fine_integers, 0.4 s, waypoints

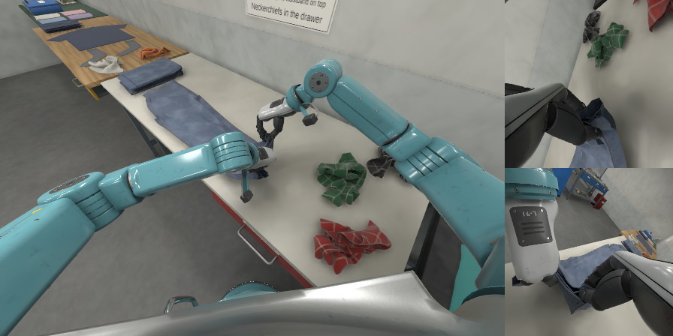R 532 -117 1015, 0 0 -100, 51 86 0, 0, tips 17 45 122, 19 58 126, 4 53 123. L 465 -69 954, 36 17 -92, -42 91 1, 0, tips 15 -35 125, 21 -49 125, 2 -47 125. Base. Head -8 52. Camera 131 -10 1388, 61 -9 -79, -14 -99 0
53158,-11745,101495,-8219,-30289,-16,0,1664,4462,12236,1929,5785,12601,395,5255,12333,46500,-6861,95360,-5798,26774,1304,0,1499,-3454,12521,2144,-4871,12514,219,-4717,12533,0,0,0,-1390,9077

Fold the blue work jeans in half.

53910,-12693,101741,-8616,-30220,-32,0,1897,6704,11093,1959,3589,11620,459,4629,12014,46713,-5745,97631,-3082,28329,818,54,1860,-6752,11032,1810,-2701,11410,527,-3756,11974,-2,-9,-3,-1389,9074
